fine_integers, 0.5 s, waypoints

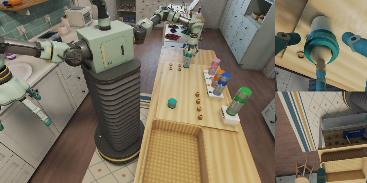R 321 -468 393, 0 0 -100, 0 100 0, 142, tips 0 -82 147, 71 41 147, -71 41 147. L 140 713 151, 0 0 -100, 98 20 0, 74, tips 0 45 147, 38 -23 146, -39 -23 147. Base. Camera 787 -364 780, -58 45 -68, 61 79 0
32069,-46804,39322,15,31407,10,14210,0,-8181,14668,7071,4081,14674,-7071,4081,14674,13970,71291,15111,19812,24355,-20,7411,0,4527,14684,3846,-2292,14615,-3889,-2287,14696,0,0,0

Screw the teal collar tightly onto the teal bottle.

32071,-46806,39316,14,31405,2,14210,0,-8180,14669,7068,4079,14675,-7068,4079,14675,13956,71305,15104,19815,24364,-13,3957,0,3136,14695,2806,-1665,14723,-2705,-1532,14702,-14,7,0
